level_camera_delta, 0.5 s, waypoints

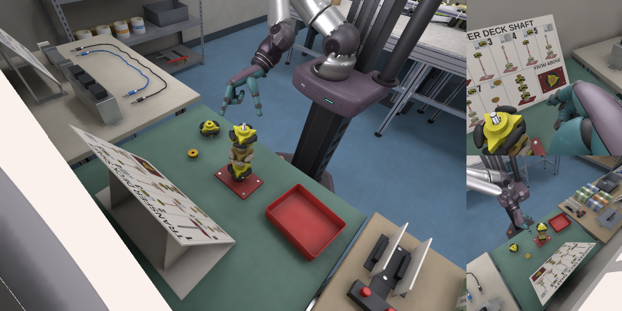R 39 425 550, 2 78 -63, -100 -1 -5, 65, tips 15 -8 124, 15 100 125, 6 44 74, -10 40 66, -21 39 59. Camera 655, 3 74 67, 100 -4 0

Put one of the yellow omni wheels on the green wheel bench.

R507514435496506498501t500500500i500501499m500500500r500500500l500500500
